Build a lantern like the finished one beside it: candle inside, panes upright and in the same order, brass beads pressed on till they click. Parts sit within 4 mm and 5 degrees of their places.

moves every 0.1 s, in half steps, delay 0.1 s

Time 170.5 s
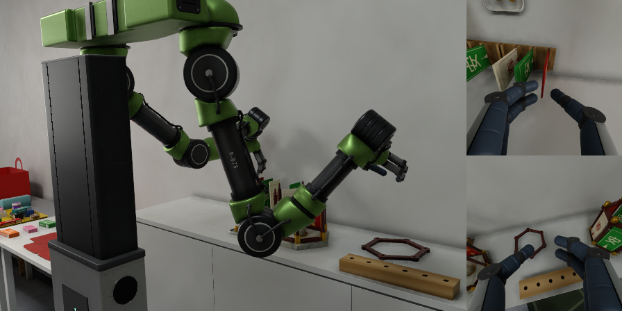C508 R604559537564558551562500422032t500475645i512524647m488524647e513583498 L521584701519597516427503569019t500519646i512482647m488483647e462553624

L507556505
L507550505502502499500
L504532505
hold
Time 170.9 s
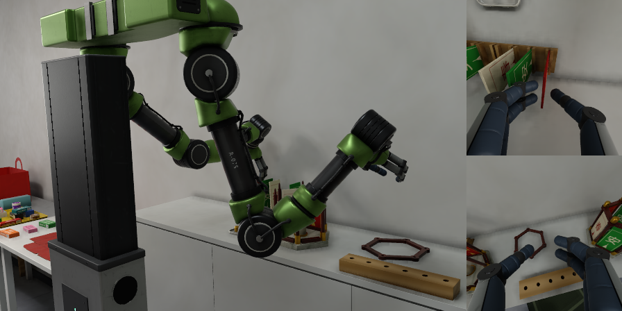C508 R604559537564558551562500422032t500475645i512524647m488524647e513583498 L523592702519597516428503570019t500519646i512482647m488483647e462553624

L497504499500500500500
hold
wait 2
Lt500495500i500505500m500505500
hold
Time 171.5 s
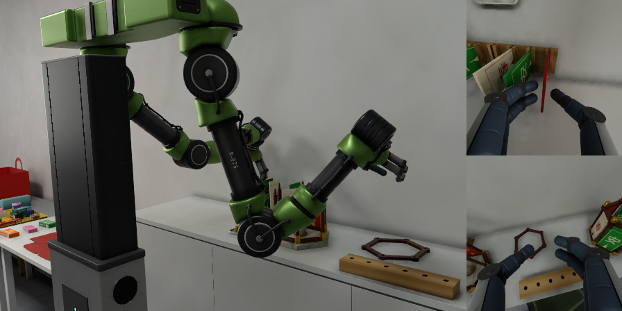C508 R604559537564558551562500422032t500475645i512524647m488524647e513583498 L523593702519597516428502570019t500519646i512482647m488483647e462553624

Lt500495500i500505500m500505500
Lt500495500i500506500m500505500
Lt500495500i500505500m500505500
Lt500495500i500506500m500506500
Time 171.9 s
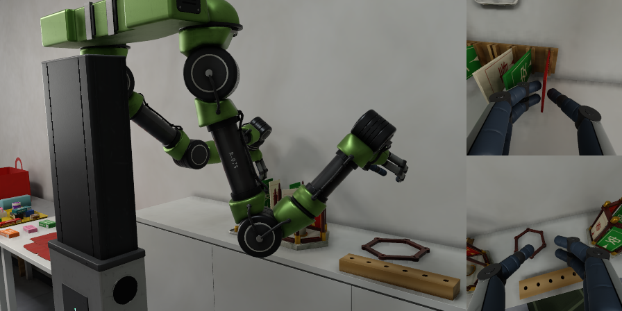C508 R604559537564558551562500422032t500475645i512524647m488524647e513583498 L523593702519597516428502570006t500512646i512489647m488489647e462553624

Lt500495500i500506500m500506500
Lt500497499i500503499m500503499
Lt500490495i500507496m500507496
Lt500484491i500511494m500511494
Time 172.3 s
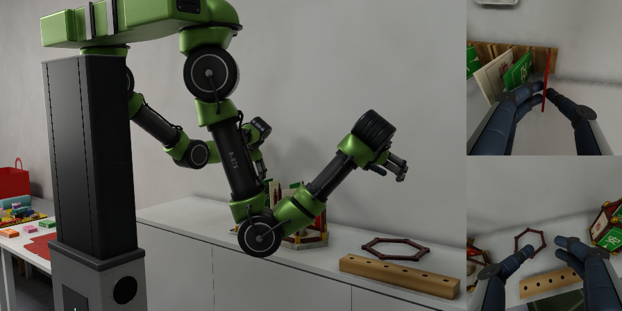C508 R604559537564558551562500422032t500475645i512524647m488524647e513583498 L523593702519597516428502570001t500510646i512492647m488492647e462553624

Lt500483491i500512494m500512494
Li500513494m500513494
L497492499
L497480499
L497464499
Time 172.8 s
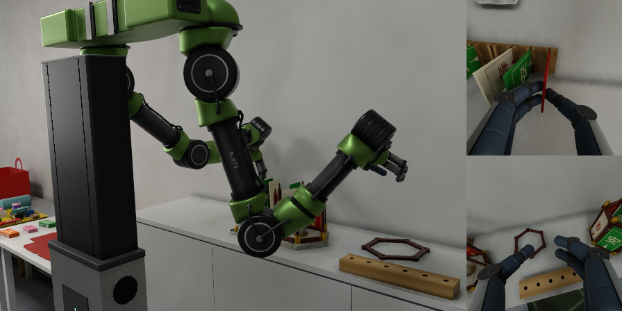C508 R604559537564558551562500422032t500475645i512524647m488524647e513583498 L523593702519597516428502570000t500508645i512492647m488492647e462553624

L497452499
L496454500
L496468500
hold
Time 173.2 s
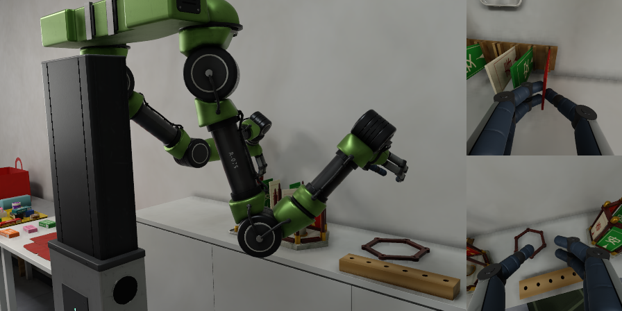C508 R604559537564558551562500422032t500475645i512524647m488524647e513583498 L523586702519597516428502570000t500507645i512492647m488492647e463552625

hold
hold
hold
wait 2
L496474497
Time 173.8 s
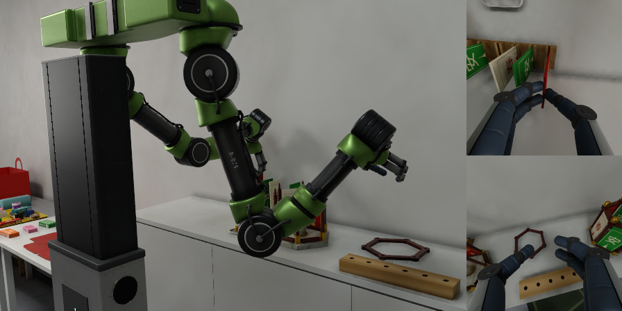C508 R604559537564558551562500422032t500475645i512524647m488524647e513583498 L523585703519597516428502570000t500507645i512492647m488492647e463551625

L496450497
L496430495501502497500
L488426490498504496500
L482434482494520496500
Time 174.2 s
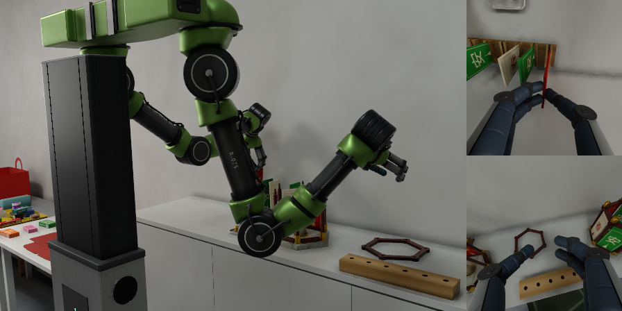C508 R604559537564558551562500422032t500475645i512524647m488524647e513583498 L523576702520597516429503570000t500507645i512492647m488492647e464550625

L471448472492534497500
L455468453493530495500
L441484433498520492500
L442498417500524500500
